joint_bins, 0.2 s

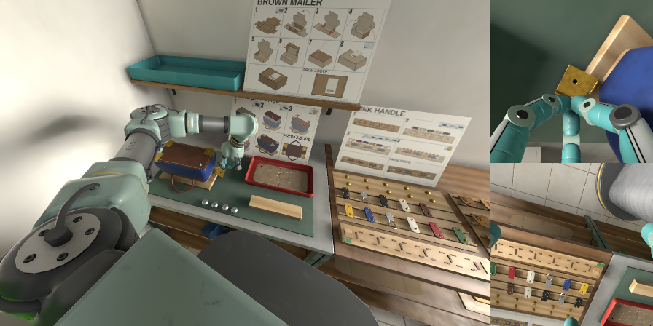R joints 112 72 -81 127 -120 141 95, 329 -348 1117, 0 0 -100, 0 100 0, 142, tips 0 -82 147, 71 41 147, -71 41 147. L joints 79 48 -93 97 117 -127 80, 478 367 873, -11 38 -92, -95 22 20, 3, tips 0 8 147, 7 -4 147, -11 -6 147. Torso joints 370. Base. Camera 95 41 1405, 59 35 -72, 50 -86 0

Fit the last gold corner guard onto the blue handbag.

128 128 128 128 128 128 128 255 128 128 128 128 128 128 128 128 128 124 129 129 128 121 132 124 0 128 127 128 127 129 128 130 129 128 128 128 128 128
